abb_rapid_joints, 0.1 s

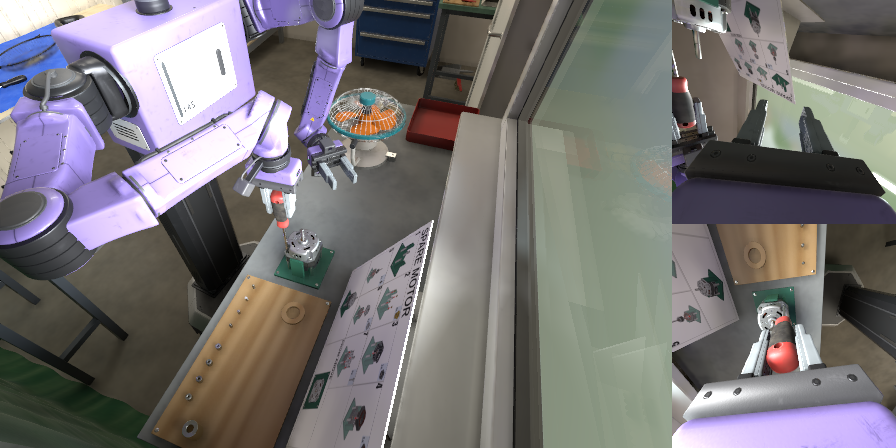R joints 87 48 93 125 -54 -112 11, 393 -125 228, 0 0 -100, -98 -20 0, 33. L joints 112 -6 8 128 -70 122 -54, 445 68 174, 80 -60 -6, 60 80 -1, 46. Torso joints 828. Base. Camera 721 -513 755, -29 58 -76, 89 46 1
T_ROB_R: MoveAbsJ [87.0,48.4,93.3,124.7,-54.4,-112.3,11.2], vmax, fine, tool0;
T_ROB_R: g_MoveTo 33.2;
T_ROB_L: MoveAbsJ [111.8,-6.0,8.1,128.2,-70.1,122.2,-54.1], vmax, fine, tool0;
T_ROB_L: g_MoveTo 46.2;
Set_torso [828.0];
Set_base [0.0,0.0,0.0];

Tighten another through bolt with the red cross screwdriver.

T_ROB_R: MoveAbsJ [92.3,48.4,87.9,124.3,-54.4,-107.8,45.5], vmax, fine, tool0;
T_ROB_R: g_MoveTo 0.4;
T_ROB_L: MoveAbsJ [111.8,-6.0,8.0,128.1,-70.1,122.2,-54.0], vmax, fine, tool0;
Set_base [0.1,0.0,0.0];
